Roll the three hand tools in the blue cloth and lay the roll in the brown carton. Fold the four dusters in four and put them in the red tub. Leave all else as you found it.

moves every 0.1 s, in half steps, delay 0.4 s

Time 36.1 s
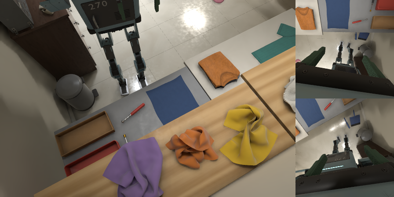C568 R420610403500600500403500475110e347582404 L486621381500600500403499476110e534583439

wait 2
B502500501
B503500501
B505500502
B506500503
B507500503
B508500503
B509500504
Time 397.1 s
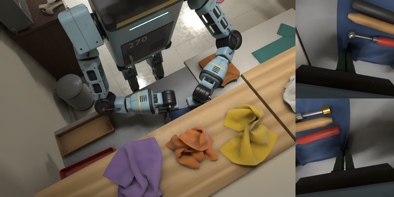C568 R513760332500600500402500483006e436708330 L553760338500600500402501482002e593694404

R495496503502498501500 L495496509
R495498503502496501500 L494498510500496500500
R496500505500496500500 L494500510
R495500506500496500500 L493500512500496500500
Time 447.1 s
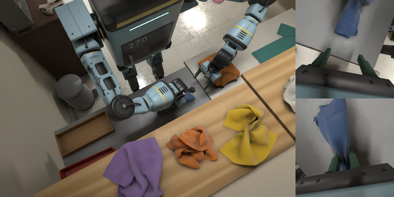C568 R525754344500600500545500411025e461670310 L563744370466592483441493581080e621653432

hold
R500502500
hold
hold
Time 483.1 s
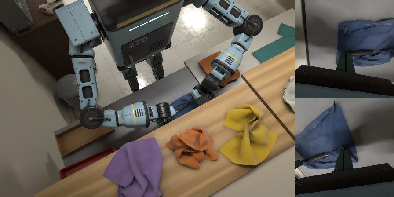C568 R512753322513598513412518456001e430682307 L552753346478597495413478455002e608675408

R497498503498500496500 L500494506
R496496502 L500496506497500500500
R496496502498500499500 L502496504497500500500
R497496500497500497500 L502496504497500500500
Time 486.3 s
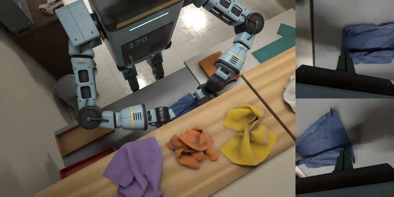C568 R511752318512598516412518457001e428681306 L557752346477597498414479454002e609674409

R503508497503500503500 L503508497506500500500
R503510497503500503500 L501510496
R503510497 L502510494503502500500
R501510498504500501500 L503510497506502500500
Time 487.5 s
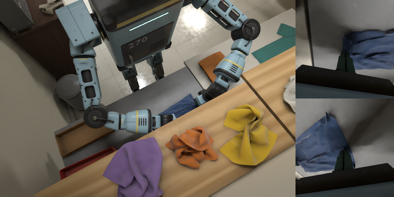C568 R512758316508597523411517458001e433683308 L558758344476597507413482453002e605676403

hold
hold
hold
hold
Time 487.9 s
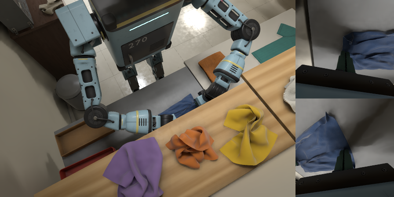C568 R512758316508597523411517458001e434684308 L558758343476597508413483453002e605677403

hold
hold
hold
R500484497493500499512 L503486500497500495512e507484498
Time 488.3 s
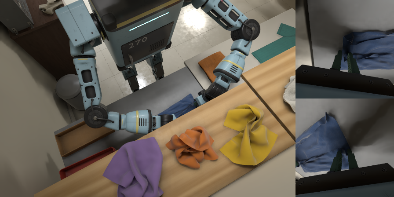C568 R512758316508597523411517458017e434684308 L558758343476597508413483453018e605677403

R501468496484500500500 L504472498493500489500
R501468496482500500500 L505470497492500488500
R501482496482498500500 L504482498492500488500
R506488490478500498500 L504488495490500487500
R511492483475500495500e504488495 L502492491489500485500
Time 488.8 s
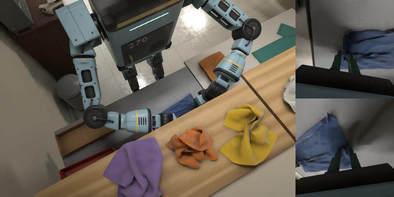C568 R512756316508598520411516457029e433683308 L558756343479598506413484454026e606675403

R514494478474500494500e508488496 L502494488489500485500
R519494474474500494500e513492497 L500494487490500487500
R523498470474502497500 L500496487490500487500
R527496465473502495500 L500498484489500485500
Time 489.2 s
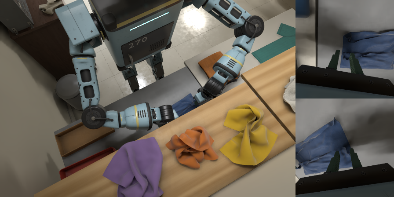C568 R513752314508599506411510455029e433680306 L559752343488599500412489454030e607672403

R531494460474500494500 L501496480489500485500
R529498462475500495500 L498498480489500488500
R519498477484500497500 L499498489494500492500
hold
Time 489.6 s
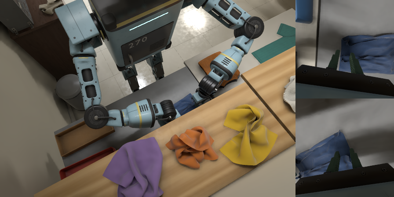C568 R518751308513598484411504454029e436678305 L559751340500600491411496455030e607672401

L500500500
R500500500
R500502497 L501502498
R501504493502500501500 L502506494503500503500
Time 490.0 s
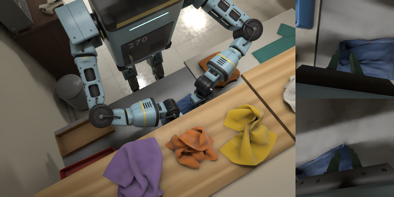C568 R523750301515594470411500454029e440678306 L559750337508599485411500455030e605672399

R503508490504502501500 L505512488507500504500
R505512488504502501500 L505514488510500506500
R503514490503500503500 L505516491510500506500
R502514491503498503500 L505516494507500504500
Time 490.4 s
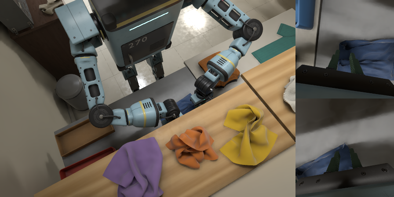C568 R523750301515594470411500454029e440678306 L559751336507599485411500455030e605672399

R502516491504500501500 L502518494506500502500
R502520494504500501500 L502518494506500502500
R501520496503500503500 L501518496506500502500
R501514498 L501512498503500503500
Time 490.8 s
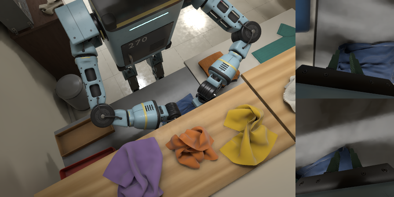C568 R523753299514595473411500455029e441679307 L560754334503600493411500455030e603673396

hold
hold
hold
R498500499500500500496 L500500500500500500496
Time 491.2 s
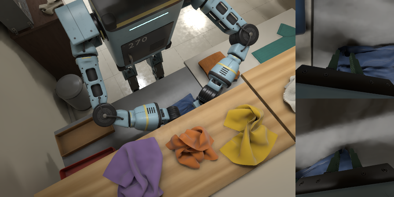C568 R524757297512596475411500455029e443680308 L561758333502600497411500455030e601675395

hold
R500500500500500500496 L500500500500500500496
hold
R500500500500500500496 L500500500500500500496
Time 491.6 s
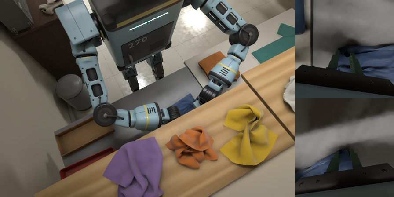C568 R524757297512596475411500454029e443681308 L561758333501600497411499455030e601675395

hold
R500500500500500500496 L500500500500500500496
hold
R500500500500500500496 L500500500500500500496
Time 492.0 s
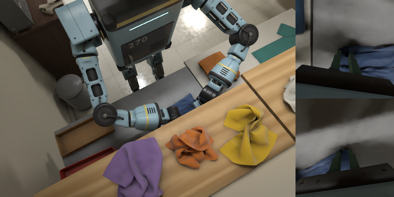C568 R524757297512596475411500454017e443681308 L561758333501600497411499455018e601675395

hold
R500500500500500500497 L500500500500500500497
hold
R500500500500500500497 L500500500500500500497
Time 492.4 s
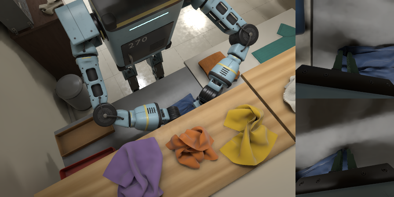C568 R524757297512596475411500454009e443681308 L561758333501600497411499455009e601675395

hold
hold
hold
hold
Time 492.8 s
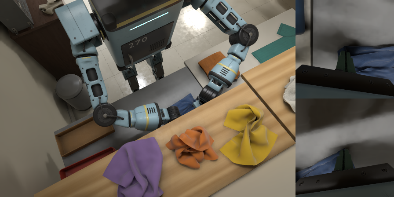C568 R524757297512596475411500454001e443681308 L561758333501600497411499455002e601675395

R500500500500500500505 L500500500500502500505
Le500494494
hold
hold
R500500500
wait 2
